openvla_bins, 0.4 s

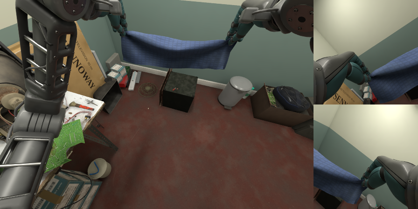R 234 -208 351, 6 18 98, 12 -98 18, 0, tips 13 38 125, 22 51 126, 4 52 127, -13 47 122. L -114 -248 372, 6 17 98, -13 98 -16, 0, tips 17 -38 125, 22 -52 126, 4 -47 125, -13 -47 122. Base. Head 8 55. Camera 1321, 0 -57 -82

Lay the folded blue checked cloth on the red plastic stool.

128 128 128 128 128 128 0 128 128 128 128 128 128 128 128 128 128 128 128 128 128 128 128 128 128 0 128 128 128 128 128 128 128 128 128 128 128 128 128 128 74 128 128
